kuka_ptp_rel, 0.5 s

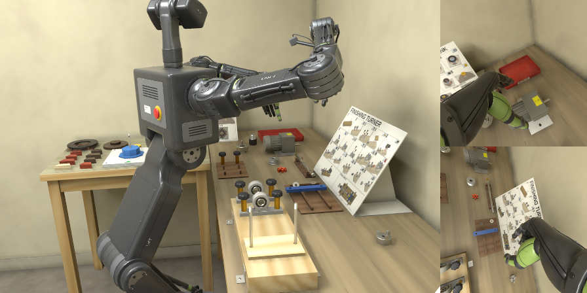R joints 125 69 -97 112 103 -94 27, 385 -301 1169, -33 -10 -94, 90 27 -34, 26, tips 15 18 124, 15 75 126, 7 44 74, -10 40 66, -22 39 60. L joints 97 29 -107 82 56 -78 124, 641 189 998, 26 -16 -95, -54 -84 0, 96, tips 15 9 124, 21 -102 126, 4 -104 125, -13 -104 121, -28 -103 103. Torso joints 455. Base. Camera -549 -1145 1407, 52 80 -29, 83 -55 -5

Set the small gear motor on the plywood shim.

R: PTP_REL {A1 0.11, A2 -0.03, A3 0.06, A4 -0.06, A5 0.09, A6 -0.13, A7 0.00}
L: PTP_REL {A1 -5.48, A2 -1.37, A3 -1.78, A4 -1.53, A5 -4.36, A6 2.84, A7 4.36}
SET_torso({t1 -1.0})
